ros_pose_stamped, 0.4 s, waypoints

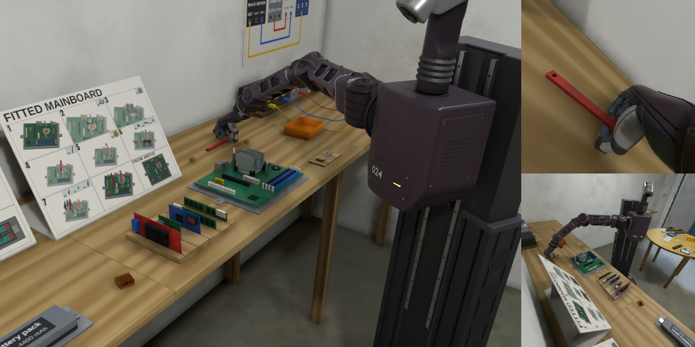R 146 -762 -2, 1 0 -100, 55 -84 0, 13, tips 14 21 90, 14 57 91, 5 36 62, -8 34 56, -17 33 50. Base. Camera 776 696 651, -42 -80 -43, -89 44 5
pose: {position: {x: 0.1457, y: -0.7623, z: -0.0023}, orientation: {x: -0.959, y: -0.284, z: -0.003, w: 0.001}}
gripper: {position: 0.0135}
thumb: {thumb_x: 0.0139, thumb_y: 0.0208, thumb_z: 0.0903}
index: {index_x: 0.0142, index_y: 0.0574, index_z: 0.0913}
middle: {middle_x: 0.0051, middle_y: 0.0364, middle_z: 0.0624}
ring: {ring_x: -0.0083, ring_y: 0.0339, ring_z: 0.0558}
little: {little_x: -0.0173, little_y: 0.0326, little_z: 0.0501}
base: {forward: 0.0000, left: 0.0000, turn_left: 0.000}

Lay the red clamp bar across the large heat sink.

pose: {position: {x: 0.1458, y: -0.7624, z: -0.0027}, orientation: {x: -0.958, y: -0.287, z: -0.002, w: 0.002}}
gripper: {position: 0.0060}
thumb: {thumb_x: 0.0149, thumb_y: 0.0258, thumb_z: 0.0904}
index: {index_x: 0.0152, index_y: 0.0524, index_z: 0.0913}
middle: {middle_x: 0.0052, middle_y: 0.0364, middle_z: 0.0633}
ring: {ring_x: -0.0076, ring_y: 0.0339, ring_z: 0.0555}
little: {little_x: -0.0178, little_y: 0.0329, little_z: 0.0499}
base: {forward: 0.0001, left: 0.0002, turn_left: 0.000}
